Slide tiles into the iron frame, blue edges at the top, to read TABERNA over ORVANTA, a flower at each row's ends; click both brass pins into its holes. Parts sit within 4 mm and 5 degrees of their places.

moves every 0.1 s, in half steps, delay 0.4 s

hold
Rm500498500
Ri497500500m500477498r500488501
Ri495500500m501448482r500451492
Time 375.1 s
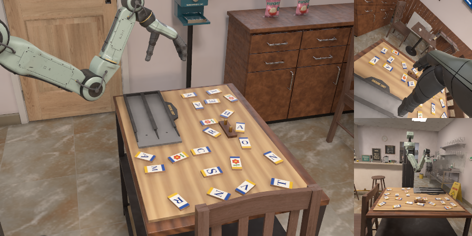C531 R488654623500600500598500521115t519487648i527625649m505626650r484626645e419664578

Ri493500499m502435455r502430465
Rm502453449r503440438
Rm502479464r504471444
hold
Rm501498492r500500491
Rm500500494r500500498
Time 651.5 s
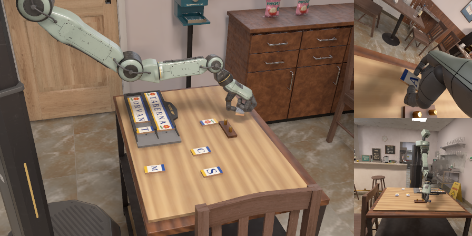C531 R570717623502600499598498481018t522530629i523581630m508553576r486551568e453657611

hold
hold
hold
R483500493498506499500
R465502484498512499500
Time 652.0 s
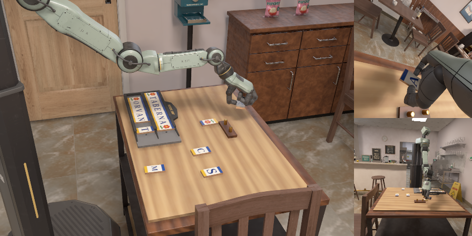C531 R570711623502600499598498481018t522530629i523581630m508553576r486551568e454650611

R443506476500518500500
R429506469500524500500
R416508462500528500500
R403510457502532501500
R392512452500536503500
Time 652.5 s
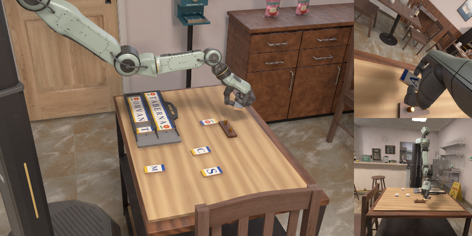C531 R565712621502600499597497475018t522530629i523581630m508553576r486551568e446658611

R384512449499538502500
R383512447499540502500
R380512448499542502500
R378512447499542504500
R378514447499540504500
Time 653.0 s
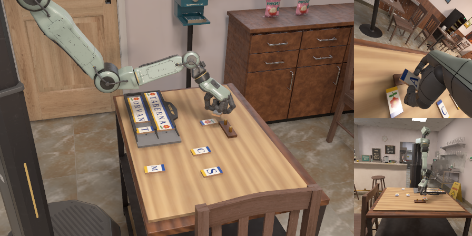C531 R539714609503600499585497447018t522530629i523581630m508553576r486551568e423675607

R379512445499540502500
R381512446499540502500
R381514446499540504500
R384520449499540504500
R398522453499536502500
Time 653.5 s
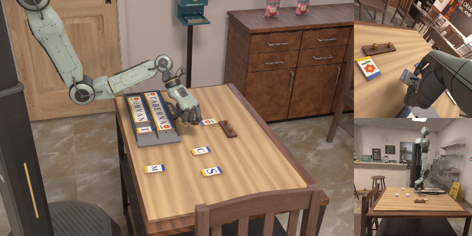C531 R509717596503600499562497421018t522530629i523581630m508553576r486551568e403683604

R426520466499526502500
R454514479500516503500
R478508489499508504500
hold
hold
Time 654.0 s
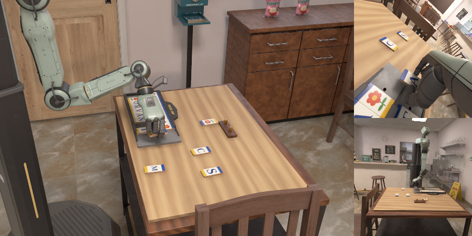C531 R476722581502600498527498404018t522530629i523581630m508553576r486551568e378687600

hold
R499512502
R498524503
R496526505
R498518506
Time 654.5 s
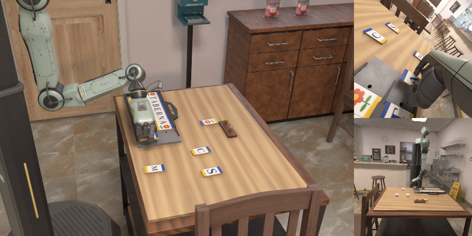C531 R471723579500600498522498403018t522530629i523581630m508553576r486551568e377687600

R497510510
R496506519
R493506530
R492506539
R490504542
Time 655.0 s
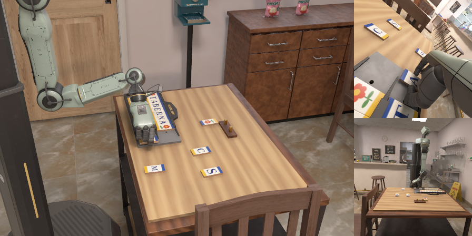C531 R471728580500600498522498403018t522530629i523581630m508553576r486551568e375687599

R488504543
R490504545
R492504541
R494504525
R497504510
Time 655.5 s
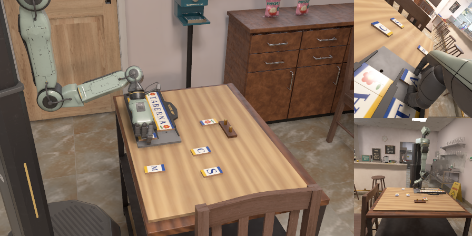C531 R469729589501600497522497403018t522530628i523582630m508553576r486551568e375687599

hold
hold
R500500500500500500500
hold
hold
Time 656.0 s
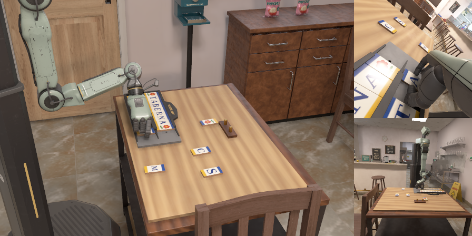C531 R467729596501600498522498403018t522530628i523582630m508553576r486551568e375687599

hold
Rt499505499i501492498m500501500r500501500
R502502501t500502499i501497499
Rt500499500i500501500m500499500r500499500
R499504502m500499500r500499500
hold
Rt500498500i499501500
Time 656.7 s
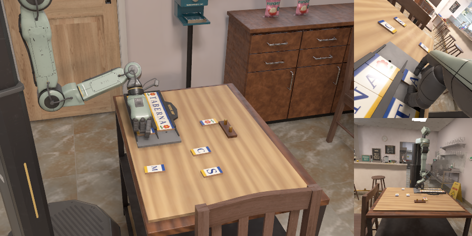C531 R467729596501600498522498403018t522530629i523582630m508554576r486551568e375687599

Rt500497500i499502500
Rt500492501i499507500m500500503r500499502
Rt498490503i498510502m500500507r500499506
Rt498490504i498510503m500501508r500498507
R500504500t499492504i499507503m500500507r500499507
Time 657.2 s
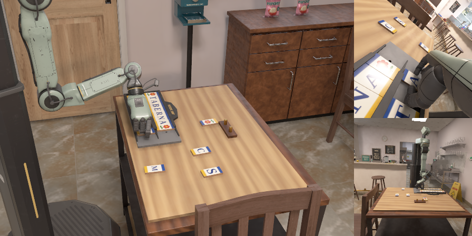C531 R467729596501600498522498403021t522528628i523584630m508553576r486550568e375687599

Rt499493503i499505502m500500506r500499506
Ri499503502m500499505
Rt500494503r500500503
R499506502t501495503i500501501
R499500502
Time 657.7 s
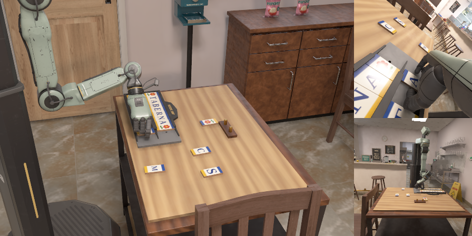C531 R467728596501600498522498403033t520521631i521593632m508553586r487548577e376687599

R499492502t502496502i500499500
R500482500i500497499
R502476501t501502499
R516470504t500505498
R538468513499498502500i500499500
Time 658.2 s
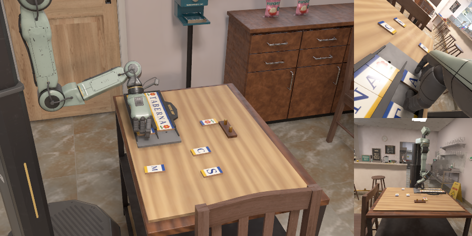C531 R467728596501600498522498403036t521518633i521595633m508552589r487548580e376687599

R567478524t499503498
R591490531499498504500
R605496536499496504500
R609498537500496503500
R609498537499496502500
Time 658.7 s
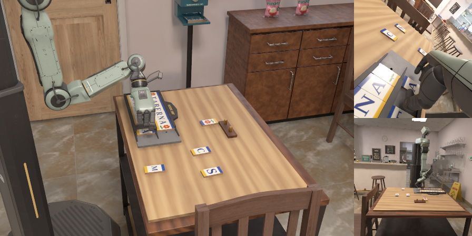C531 R475720599500600497523497403032t521521631i521592633m508552589r487548580e386686603

R607498536499498502500
R605500536499498502500
R600500533499496502500
R589500530
R577502526500498500500
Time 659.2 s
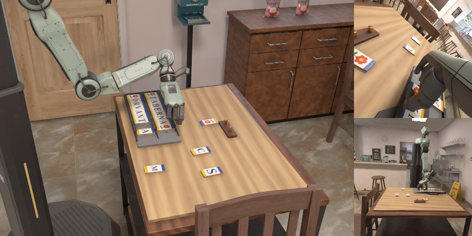C531 R505720609495600496526497403031t521522631i521591633m508552589r487548580e415678613

R568506525502498501500
R558508519502498501500
R545508516500498500500
R527506510
hold
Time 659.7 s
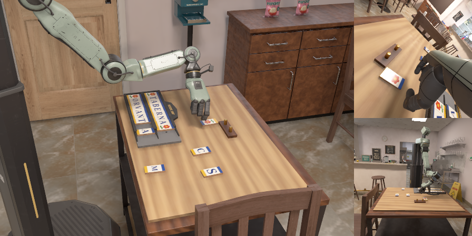C531 R529720617493600495528497404031t521522631i521591633m508552589r487548580e439663621

R500500500
hold
hold
R503514500
R503536500
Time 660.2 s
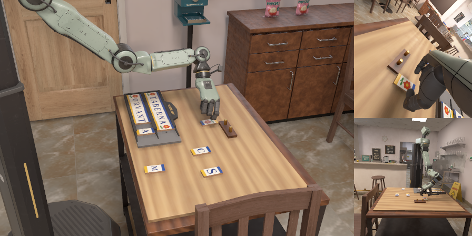C531 R535721619492600495529497404031t521522631i521591633m508552589r487548580e446656623

R501544498
R501540498
R500530500
R500522500
R500512500501500498500
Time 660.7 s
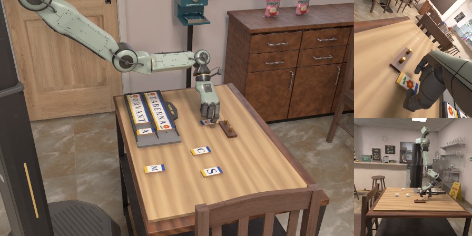C531 R536728619492600495529497404031t521522631i521591633m508552589r487548580e447654623

R499512502t501500501
hold
hold
Rt502501499i501497499
Rt502504499i501494499
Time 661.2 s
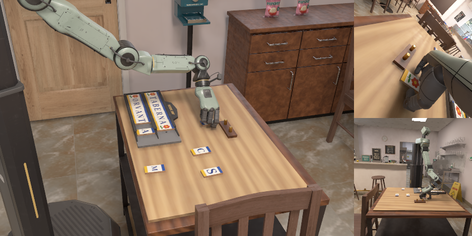C531 R536732619494600495528497404031t521522630i521591632m508552589r487548580e448653624

hold
Rt501504500
Ri501495500
Rt501502500
Rt501504500i501495500
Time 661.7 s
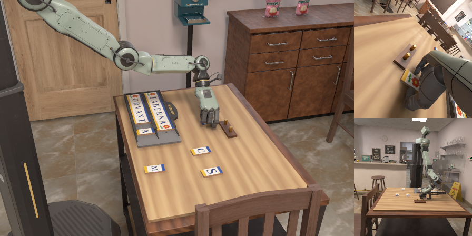C531 R536732619494600495529497404026t521524629i522588630m508552589r487548580e448653624

Ri500495500
Rt500504500
Rt501500500i500499500
Rt501503499i501498499m500500498r500500498
Rt501505498i501495498m500500496r500500496
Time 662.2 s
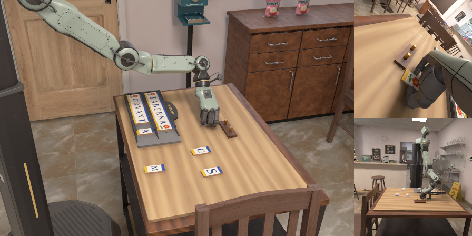C531 R536732619494600495529497404021t522527628i523583630m508552589r487548580e448653624

R498506499t501506499
R498496499t501506499i501493499m500500496r500500496
R498484499t500506499m500500496r500500497
R500476500i501492498m500500496r500500497
R498470499t500507498m500500496r500501497
R497460498500496500500
R494454495500490500500m500500496r500501497
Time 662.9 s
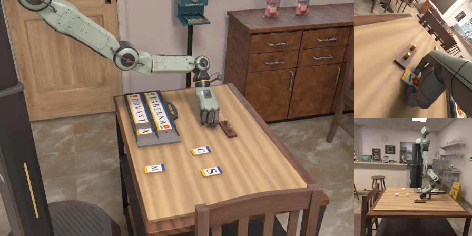C531 R536732619493600495529498404018t523530629i523581630m508552584r487548575e447654623

R485466489500480500500
R476480485499470502500m500501497r500501497
R470490481499462502500
R468496477500456500500
R466502475498452499500m500501499r500502499
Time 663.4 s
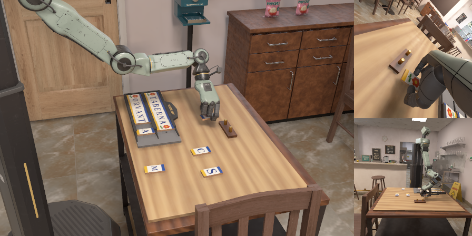C531 R535721618494600495534498406018t522530629i523581630m508552578r487549570e441661621

R464502474498448499500
R463500473500448500500
R463500473500450500500
R469502478500456500500
R478502486500468500500
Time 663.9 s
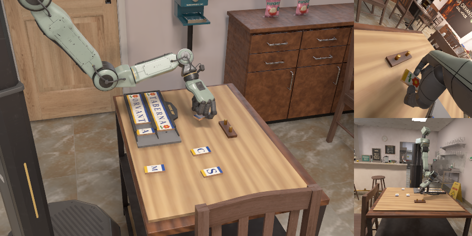C531 R527720612496600492569497428019t522530629i523581630m508554576r486551568e420676612

R487500491500482500500
hold
hold
hold
hold
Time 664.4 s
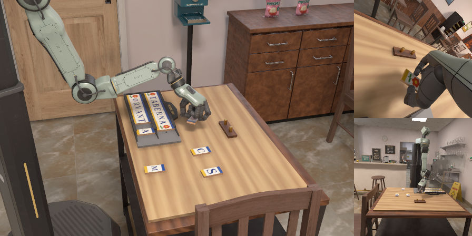C531 R519719606500600491592497460019t522530629i523581630m508554575r486552567e406682605

R499502502
hold
Re498488499
Re496478499
Re494472498
Re494470498
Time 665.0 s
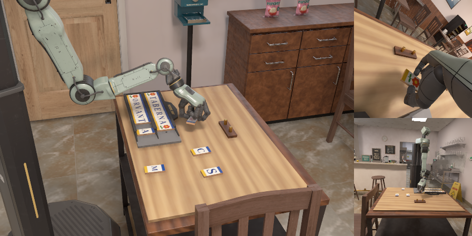C531 R518720606500600491592497461019t522530629i523581630m508554575r486552567e406682605

R500502500e494466498
Re494462498
Re494462498
Re496462499
Re496464499
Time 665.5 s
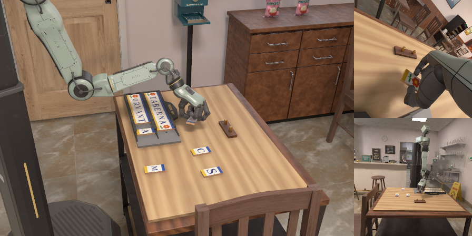C531 R518720606499600491592497461019t522530629i523581630m508554575r486552567e405674605

R500498500e498466499
Re498472499
Re498478499
hold
R500498500e498490499
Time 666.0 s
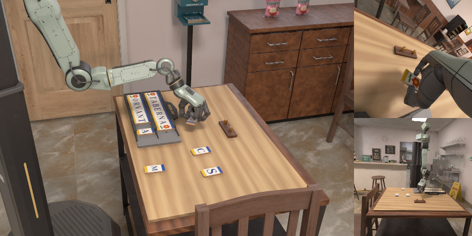C531 R518720606499600491592497461019t522530629i523581630m508554575r486552567e404664604

hold
hold
hold
hold
R494498495500492500500
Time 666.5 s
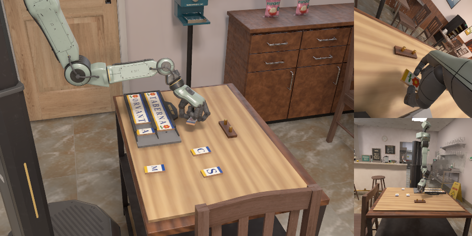C531 R518720606500600491592497461019t522530629i523581630m508554575r486552567e404660604

R487498491500480500500
R476498485500468500500
R468498479500458500500
R468498477500454500500
R469498478500454500500
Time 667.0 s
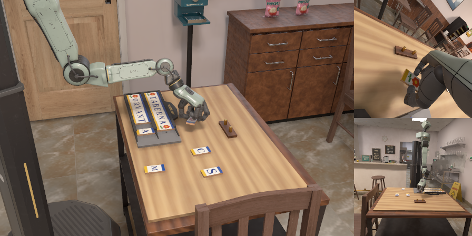C531 R517720605500600491595497468019t522530629i523581630m508554575r486552567e402661603

R469500478502456501500
R469500478502456501500
R469498478500456500500
R466500478500454500500
R465502477500452500500
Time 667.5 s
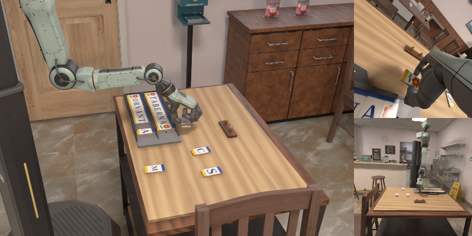C531 R509719600503600491600497505019t522530629i523581630m508554575r486552567e392663600

R465500477500450500500
R462500475499446502500
R459500471500440503500
R459500471500440503500
R458500472499440502500
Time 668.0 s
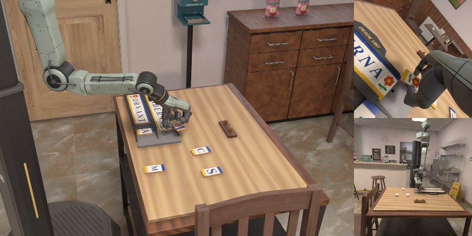C531 R500719594507600494588496548019t522530629i523581630m508554575r486552567e388663597

R457500471499440502500
R457502471499440504500
R457504471499438504500t499507497
R457506471499440504500
R458512472498442503500
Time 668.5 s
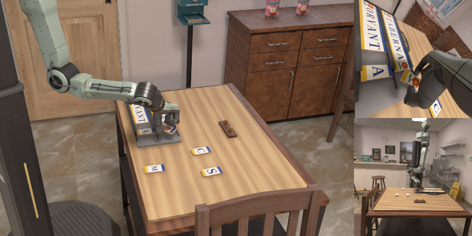C531 R488719586511599499543496590019t522530629i523581630m508554575r486552567e394662592

R462516475498446503500
R470512481498460503500
R479508488498474503500
R490504493499486504500
hold
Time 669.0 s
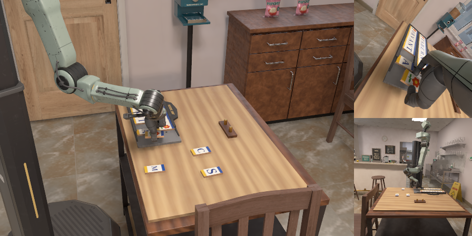C531 R476722579510599504489497599018t521530629i523581630m508554575r486552567e403660586

hold
hold
R496514505498506499500
R494528508498510499500
R494528508500508500500
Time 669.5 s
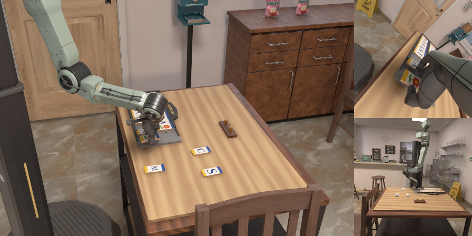C531 R473723577508600505477497597018t521530629i523581630m508554575r486552567e405659585

R497518508
R496510519
R492506531
R491504536
R491506536
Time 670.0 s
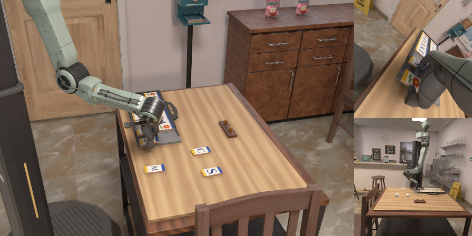C531 R472728579508600504482497598018t521530629i523581630m508554575r486552567e403660586

R490506535
R491506533
R495506521
hold
hold
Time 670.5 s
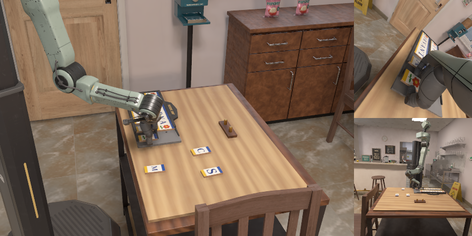C531 R470729587508600504482498598018t521530629i523581630m508554575r486552567e398661590

hold
R500500500
hold
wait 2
R500500500
hold
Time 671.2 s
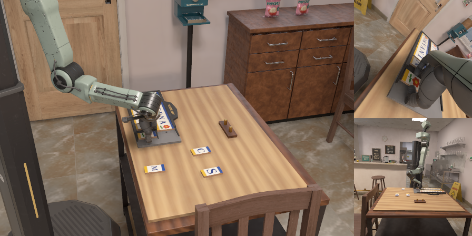C531 R470729590508600504482497598018t521530629i523581630m508554575r486552567e397662591

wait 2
Rt501504498i501494498
Rt500501500i500498500
Rt500499500i500501500
hold
Rt500499500i500501500
Rt500499500i500501500
Rt500496500i500503500
